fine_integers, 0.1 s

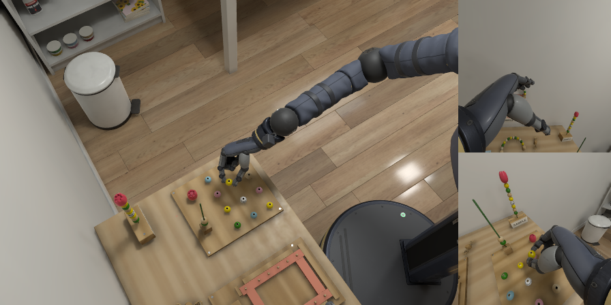R 631 -84 98, 20 65 -73, 96 -29 0, 6, tips 15 31 125, 16 62 126, 6 44 69, -10 41 61, -22 40 55. L 479 310 411, 75 -54 -38, -66 -62 -42, 96, tips 15 12 123, 21 -106 124, 4 -106 125, -13 -107 122, -28 -104 102. Base. Camera 595 351 1154, 3 -44 -90, -100 -2 -3
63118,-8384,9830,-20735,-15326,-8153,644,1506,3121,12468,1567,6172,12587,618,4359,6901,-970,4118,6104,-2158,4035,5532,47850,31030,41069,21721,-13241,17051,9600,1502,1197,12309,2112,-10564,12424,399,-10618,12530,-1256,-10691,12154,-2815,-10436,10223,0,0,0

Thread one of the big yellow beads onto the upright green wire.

64092,-5566,14615,-20719,-15334,-8138,0,1538,3629,12359,1544,5691,12467,611,4347,6872,-977,4136,6141,-2135,4038,5530,47886,31073,41042,21721,-13236,17048,9600,1501,1195,12310,2112,-10563,12425,399,-10616,12531,-1257,-10692,12153,-2815,-10435,10223,-29,0,-2
